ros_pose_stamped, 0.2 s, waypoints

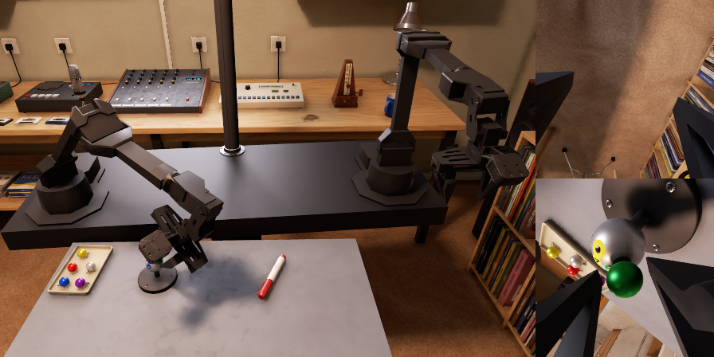R 357 -163 82, -17 -62 -76, 59 55 -59, 31. L 396 473 233, 1 6 -100, 0 100 6, 66. Camera 977 30 682, -84 7 -54, 8 100 -1
right_pose: {position: {x: 0.3566, y: -0.1629, z: 0.0820}, orientation: {x: 0.323, y: 0.881, z: -0.344, w: 0.028}}
right_gripper: {position: 0.0307}
left_pose: {position: {x: 0.3964, y: 0.4726, z: 0.2327}, orientation: {x: 0.002, y: 0.999, z: 0.032, w: 0.005}}
left_gripper: {position: 0.0660}

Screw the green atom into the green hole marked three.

right_pose: {position: {x: 0.3566, y: -0.1624, z: 0.0817}, orientation: {x: 0.117, y: 0.931, z: -0.342, w: -0.050}}
left_pose: {position: {x: 0.3960, y: 0.4726, z: 0.2330}, orientation: {x: 0.002, y: 0.999, z: 0.032, w: 0.005}}
